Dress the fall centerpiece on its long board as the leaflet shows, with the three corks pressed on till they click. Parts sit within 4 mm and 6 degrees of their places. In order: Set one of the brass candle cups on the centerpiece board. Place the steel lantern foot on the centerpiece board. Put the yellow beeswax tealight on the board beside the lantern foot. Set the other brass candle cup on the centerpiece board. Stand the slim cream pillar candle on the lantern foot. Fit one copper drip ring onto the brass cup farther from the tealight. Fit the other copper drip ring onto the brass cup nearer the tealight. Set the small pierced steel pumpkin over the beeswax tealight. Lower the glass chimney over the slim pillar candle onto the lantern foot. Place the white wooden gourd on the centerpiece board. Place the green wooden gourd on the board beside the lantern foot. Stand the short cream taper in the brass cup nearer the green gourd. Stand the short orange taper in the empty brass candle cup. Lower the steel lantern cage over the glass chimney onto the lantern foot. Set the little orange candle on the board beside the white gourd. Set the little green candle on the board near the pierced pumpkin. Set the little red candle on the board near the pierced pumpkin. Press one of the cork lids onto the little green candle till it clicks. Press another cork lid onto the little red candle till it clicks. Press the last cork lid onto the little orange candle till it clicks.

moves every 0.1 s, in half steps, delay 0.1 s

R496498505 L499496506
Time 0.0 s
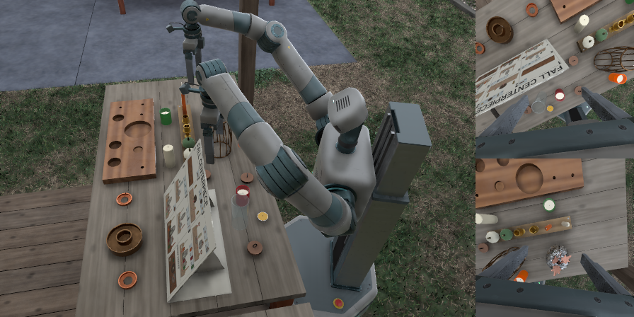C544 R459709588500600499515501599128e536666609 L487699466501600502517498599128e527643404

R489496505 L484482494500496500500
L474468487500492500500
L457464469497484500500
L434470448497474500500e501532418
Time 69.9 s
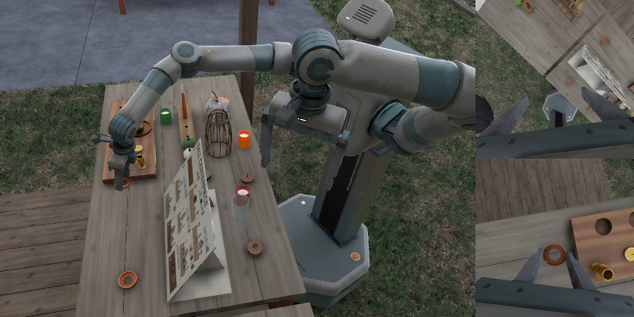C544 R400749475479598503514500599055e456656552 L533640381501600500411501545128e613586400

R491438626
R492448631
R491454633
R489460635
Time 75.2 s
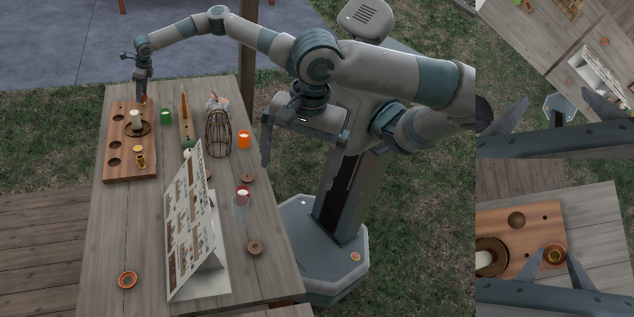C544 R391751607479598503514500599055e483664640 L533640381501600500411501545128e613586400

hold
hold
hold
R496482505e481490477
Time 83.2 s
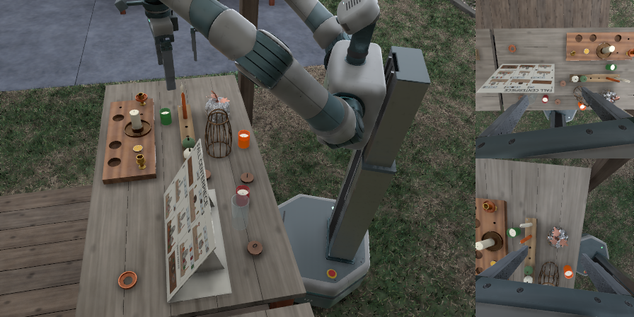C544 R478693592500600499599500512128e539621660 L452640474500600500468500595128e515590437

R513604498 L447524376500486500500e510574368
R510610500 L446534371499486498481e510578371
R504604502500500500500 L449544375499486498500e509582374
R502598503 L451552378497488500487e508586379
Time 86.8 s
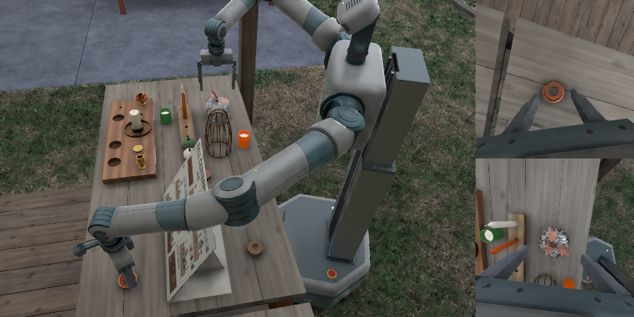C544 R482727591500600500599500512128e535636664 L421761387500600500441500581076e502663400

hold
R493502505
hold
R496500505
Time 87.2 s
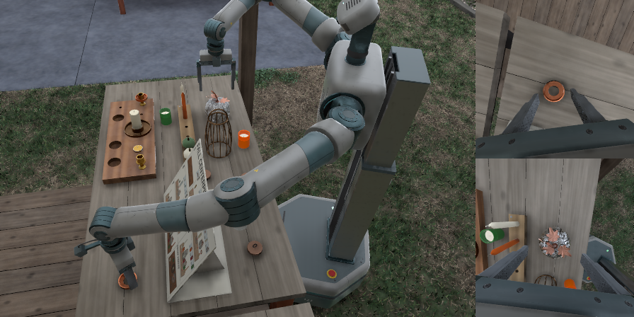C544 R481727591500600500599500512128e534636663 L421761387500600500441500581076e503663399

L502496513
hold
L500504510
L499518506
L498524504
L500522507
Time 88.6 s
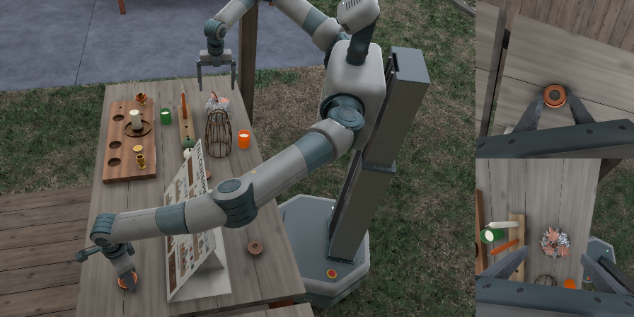C544 R481727591500600500599500512128e534636663 L420766386500600501441499581054e501666400

L502488513500500497490
L502466516500500497490
Re453506455 L500440527e491518509
L497414551500500500500e500500503
L495402579e496490505
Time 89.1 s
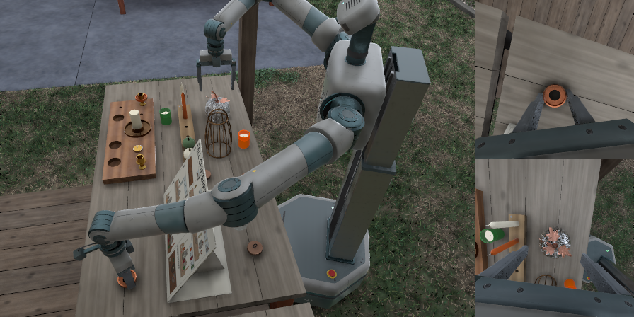C544 R481727591500600500599500512128e534636663 L420762387501600501441500581054e502664400

L492408606
L489422620
L488436628
L487448634502500499500
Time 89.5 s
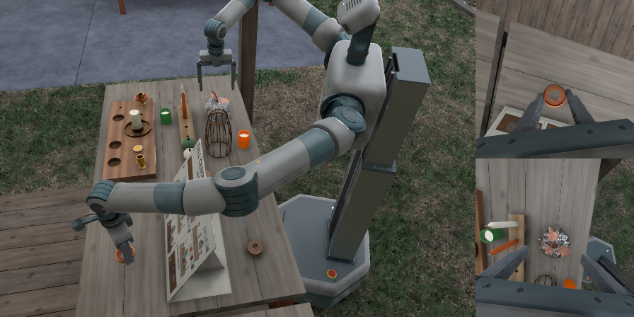C544 R481727591500600500599500512128e534637664 L419747401500600500441500581054e502654401

L487456638
L487464641e475510530
L486468644502500499500
L486474647
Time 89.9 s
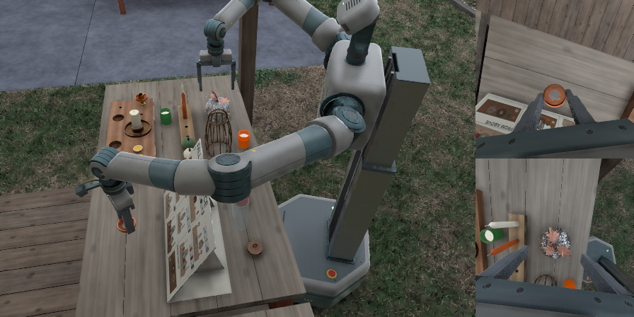C544 R481727591500600500599500512128e534636663 L417739422500600500441500581054e497649408

L486480647
L485484645
L485488645
L485492645
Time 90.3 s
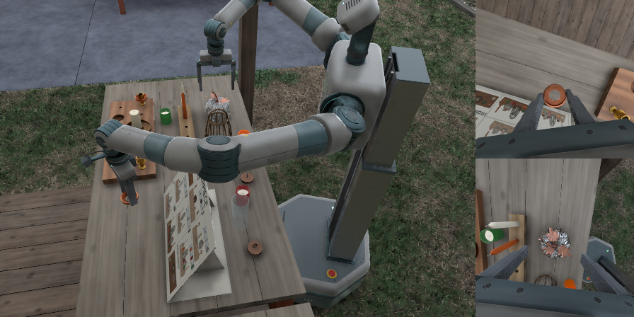C544 R481727591500600500599500512128e534636663 L415735446500600500441500580054e490646419

L485496645e470528551
L485500645
L485504645
L485510642
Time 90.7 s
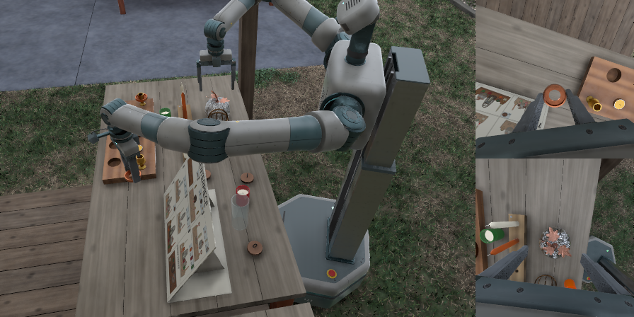C544 R481727591500600500599500512128e534636663 L413734470500600500441500580054e483644435

L484514634
L485518621
L487524600
L489526574
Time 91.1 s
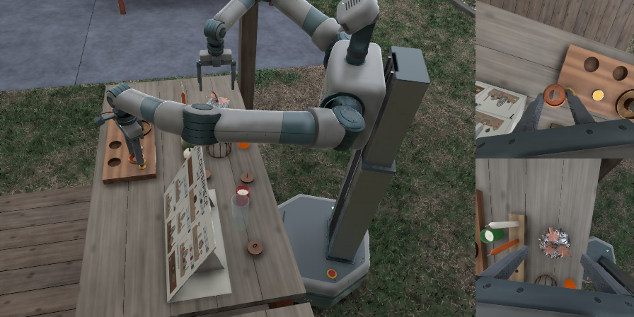C544 R481727591500600500599500512128e534636663 L411737493501600500441500580054e478647452

L492524545
L493518522
hold
hold
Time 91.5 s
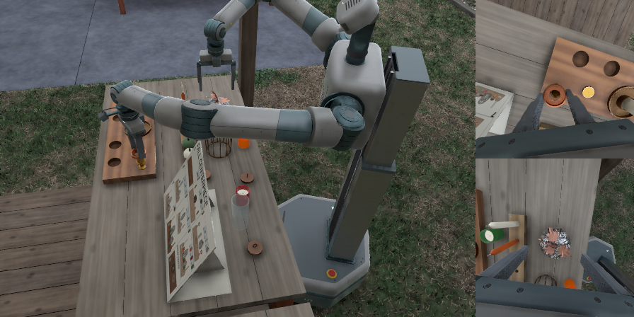C544 R481727591500600500599500512128e534636663 L411741502500600500441500580054e476650459

hold
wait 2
L495500506
L493502507
hold
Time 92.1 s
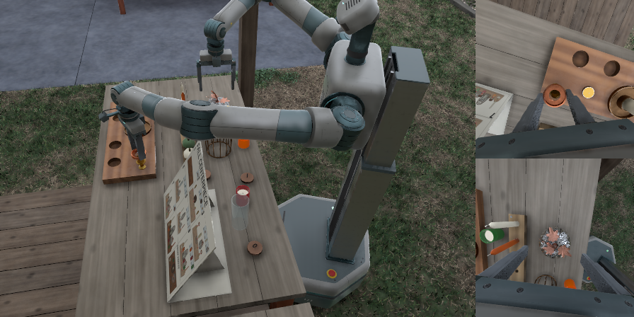C544 R481727591500600500599500512128e534636663 L410741502500600501441500581054e476651459

hold
hold
L497502507500498500500
L499506508
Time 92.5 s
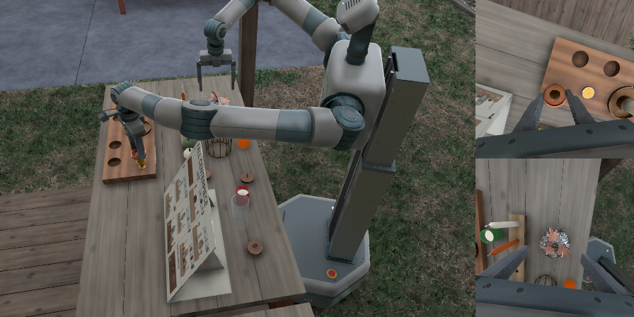C544 R481727591500600500599500512128e534636663 L410742502500600501441500581054e476651460

L499510508
L499514508
L496520508
L496524505
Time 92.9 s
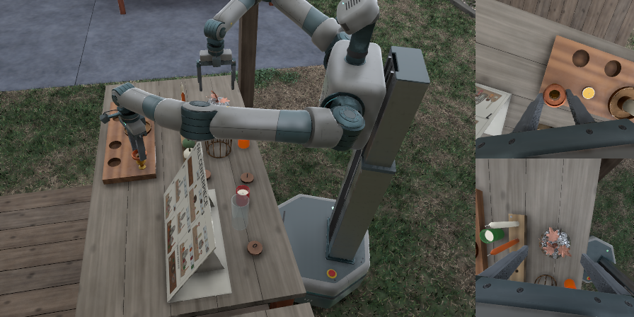C544 R481727591500600500599500512128e534636663 L411743503500600501440500580054e476652460

L495526503
L495526503
L496528505
L496528505
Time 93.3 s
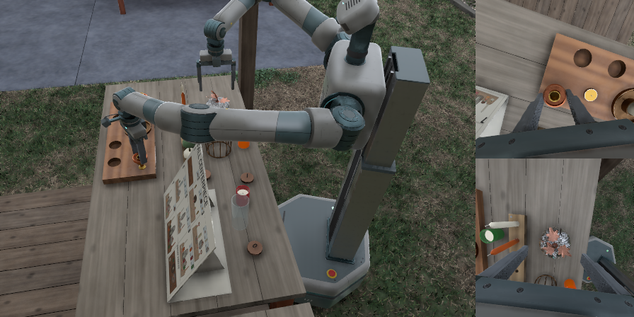C544 R481727591500600500599500512128e534636663 L411748502500600501440500580054e475654460

hold
hold
hold
R496538508
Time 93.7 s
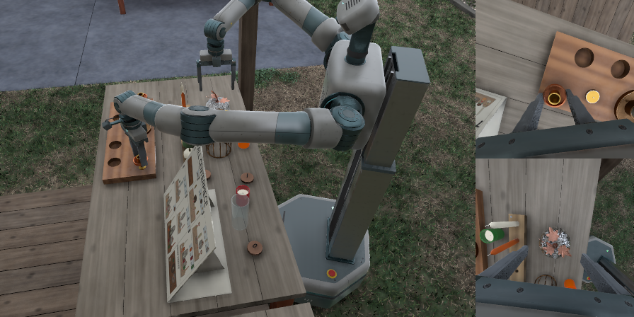C544 R481727591500600500599500512128e534636663 L411751503500600501440500580054e475656460

R497576510e442542455
R497606510
R496608508
R496604505
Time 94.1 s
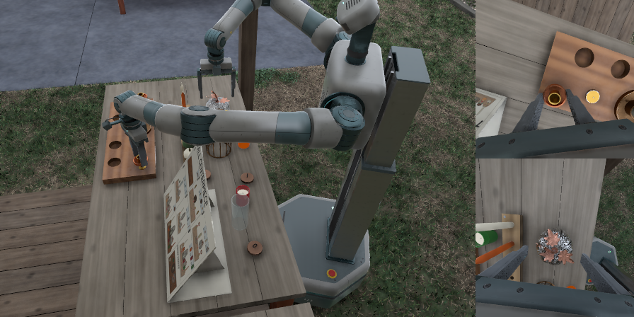C544 R481739592500600500599500512128e532641663 L411751503500600501440500580054e475656460

R498594504
R498574504
R497554507
R497532507
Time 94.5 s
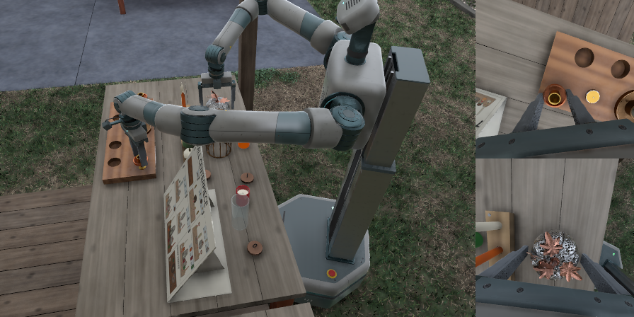C544 R481755591500600500599500512128e528650662 L411751503500600501440500580054e475656460

R497518507500500500460 L496504505500500500518
R496508505500500500460e457514452
R496502505500500500460 Le502526462
R496502505500500500490
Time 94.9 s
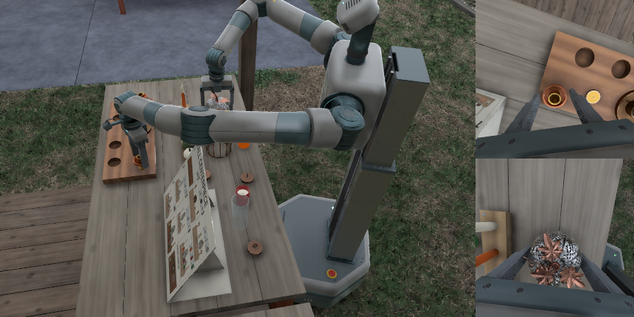C544 R481758591500600500599500512114e528652662 L411751502500600501440500580072e475656460

R496498505500502500490 L495494506
R496472508500500500490 L495474506
R494436509 L496448505
R490390514500494500500 L499414506
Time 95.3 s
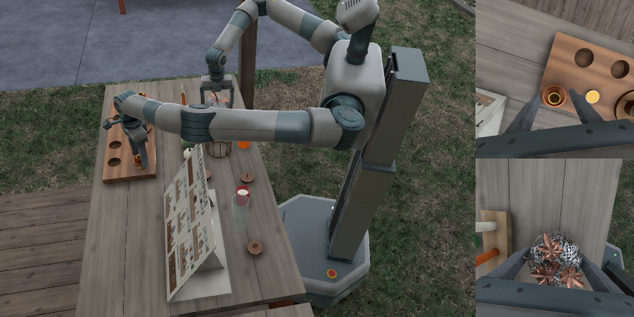C544 R481756591500600499599500512114e528651662 L410749503500600501440500580072e475655460

R487356519502490499500 L507390507
R478340528502482499500e491430467 L513374508
R470336538502476499500e493430466 L522372507
R460340548500466497500e493436466 L531376505
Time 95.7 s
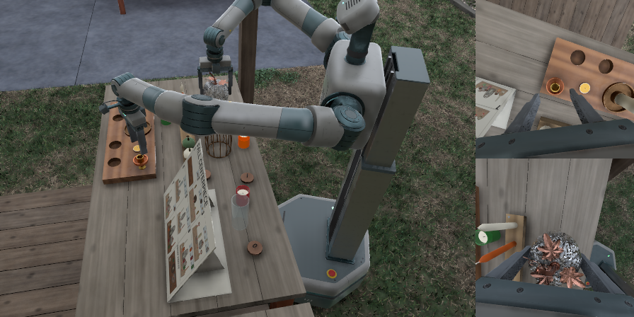C544 R479732594499600500598501519114e533641664 L413731503500600501440499580072e477646458

R453346558502458499500 L541380506499500498506
R444352566502450499500 L552384508
R436360576503442500500 L562388508499502498518
R429374587503434500500 L575396506e540458401
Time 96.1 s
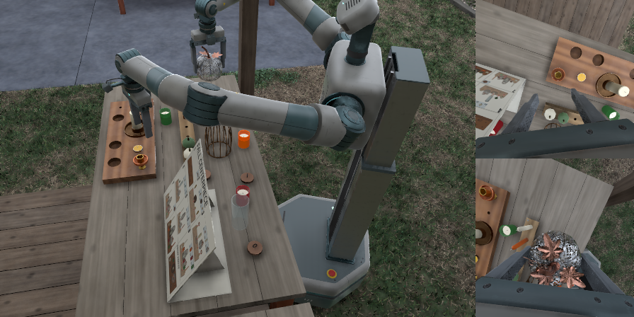C544 R471706603500600500590500543114e538631665 L421710503499600500440499580093e481633454

R424388593503428500500 L585406506500500497525e544460396
R420406598503424500500 L595422507
R416422600503422500500 L601436507500500497506
R414440600502424503500 L595456507
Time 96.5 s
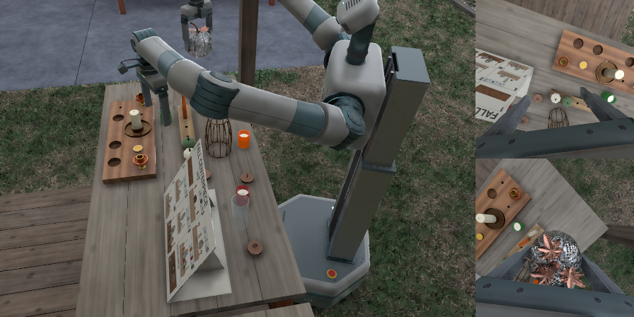C544 R460687618500600500564500577114e537628662 L436695503499600501440499580128e488621447

R416456596502426503500 L582470506
R424472587504434502500 L561484506
R434484576504444502500 L541492506
R445492558504458502500 L521496505
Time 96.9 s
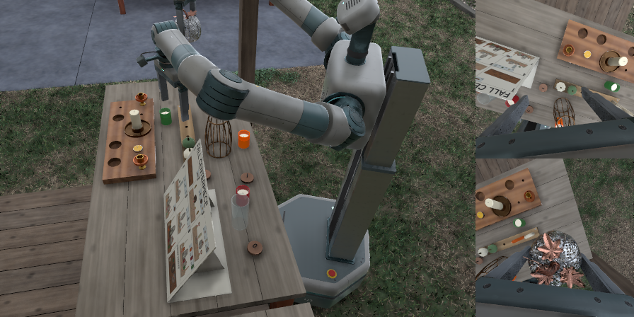C544 R448680633499600499527501596114e530629656 L451690504499600501440499580128e493615440

R459496543504472502500
R472498527503484500500
hold
hold
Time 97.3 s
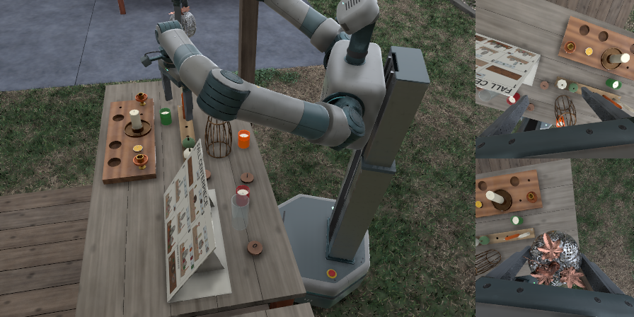C544 R442679639498600500510500599114e525630651 L453690504500600501441500580128e494615439

hold
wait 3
L490498502
hold
hold
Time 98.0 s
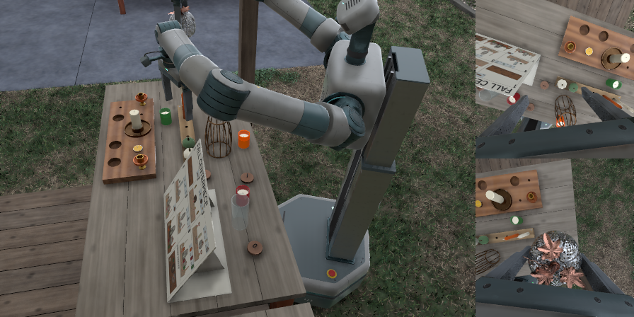C544 R442679640498600500510500600114e525631650 L453690504500600501441500580128e494615439

hold
hold
B500499502
B500495509
B499489519
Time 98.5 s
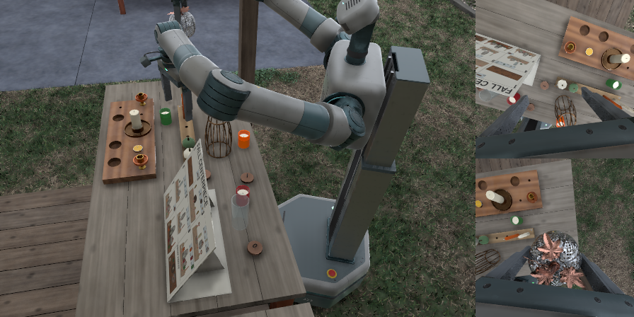C544 R442679639498600500509500600114e525631650 L453690503500600501440500580128e494615439

L493496505 B499483529
R494498509 B499477539
B499472548
B499468556
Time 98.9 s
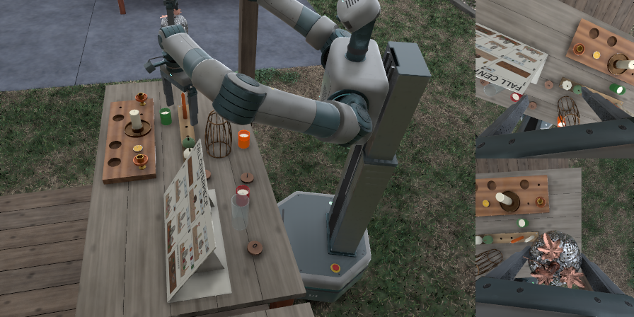C544 R433679630498600500500500600114e517631650 L458690496500600501433500574128e503615437

B499464563
B499460570
R499498506 B500457575
B500455578
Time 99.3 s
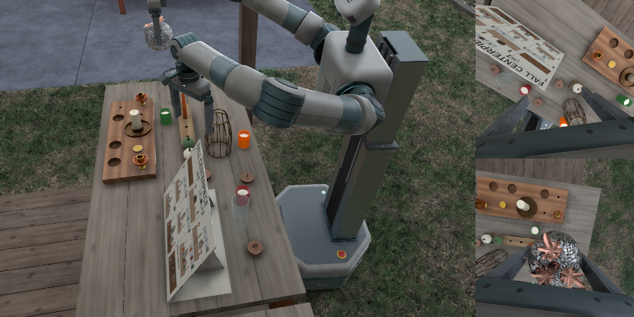C544 R419679609498600500480500598114e500630647 L469690482500600501419500559128e525614433

R502498506 B500454580
B500454581
B500454581
R508492504 B499455580
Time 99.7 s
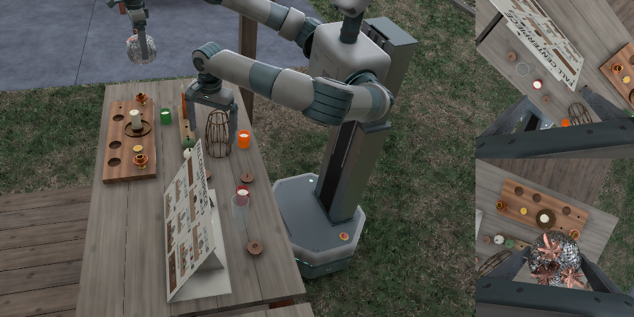C544 R407680581499600499458500591114e478630639 L486690469500600501408500539128e554614434

B499456577
B499459572
B499462566
B499466559
